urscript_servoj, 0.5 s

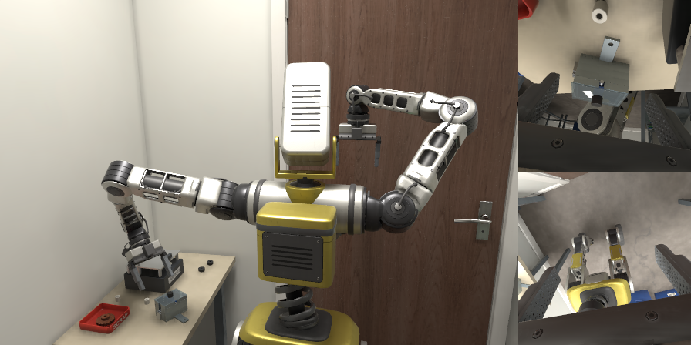R joints 148 32 -106 101 -40 98 -115, 322 -113 465, 0 0 -100, 0 -100 0, 110. L joints 47 114 -97 95 -51 74 26, 95 505 91, -24 -52 -82, 91 -42 0, 99. Torso joints 445. Base. Camera -868 -159 707, 93 29 -23, 29 -96 -2
servoj([2.5867, 0.5664, -1.8563, 1.7697, -0.6938, 1.7115, -1.9998]) # right
rq_move(0) # right
servoj([0.8265, 1.9881, -1.6890, 1.6586, -0.8850, 1.2854, 0.4532]) # left
rq_move(24) # left
set_torso([0.445])
set_base([0.000, 0.000, 0.0000])

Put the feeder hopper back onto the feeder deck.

servoj([2.5864, 0.5672, -1.8567, 1.7726, -0.6944, 1.7097, -1.9988]) # right
servoj([0.8297, 1.9498, -1.7729, 1.6907, -0.8954, 1.1803, 0.4500]) # left
set_base([0.000, 0.000, 0.0002])
